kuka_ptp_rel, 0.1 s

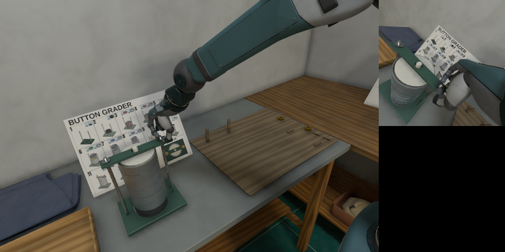R joints -6 15 106 21 14, 623 87 236, 1 15 -99, 100 -9 0, 8, tips 17 30 107, 19 62 108, 6 45 63. Torso joints 592. Base. Camera 177 376 586, 63 -58 -51, -72 -68 -11

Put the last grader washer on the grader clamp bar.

GRIP(0.0)
SET_thumb({thumb_x -0.6, thumb_y -2.1, thumb_z 1.8})
SET_index({index_x -0.9, index_y 3.8, index_z 2.5})
